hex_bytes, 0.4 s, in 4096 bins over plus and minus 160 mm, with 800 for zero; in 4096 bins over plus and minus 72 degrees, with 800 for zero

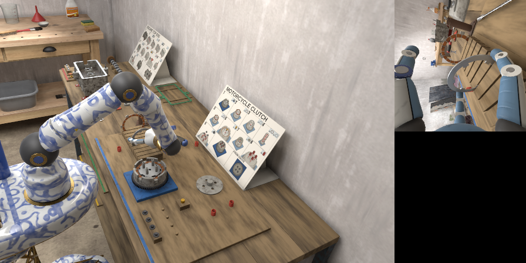R -178 815 1188, -52 32 79, -5 91 -40, 137, tips 0 -88 143, 63 35 150, -61 34 150. Base. Camera 919, 4 56 83, 100 -7 0

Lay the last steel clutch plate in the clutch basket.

75C5DB7257AB8037E72418008008008008008008018107F8800800800
